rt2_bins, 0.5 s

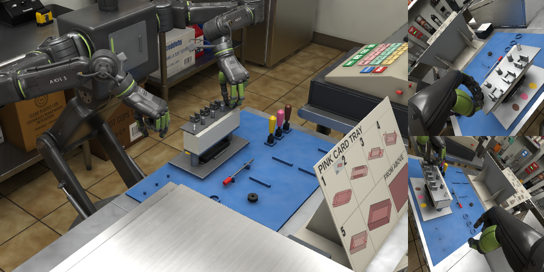R 429 -250 220, 0 0 -100, 82 57 0, 15, tips 15 26 124, 15 68 125, 6 44 74, -10 40 66, -22 39 60. L 431 93 166, 0 0 -100, -94 33 0, 20, tips 16 -30 124, 24 -64 126, 6 -65 125, -10 -41 56, -22 -42 51. Base. Camera 1179 -1021 908, -51 67 -55, 79 61 0

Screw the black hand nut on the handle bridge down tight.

0 128 128 128 128 128 128 216 128 128 128 128 128 128 128 128 128 128 128 128 128 128 128 128 128 128 128 128 57 242 128 127 127 128 129 128 128 128 128 128 127 127 128 128 128 128 128 128
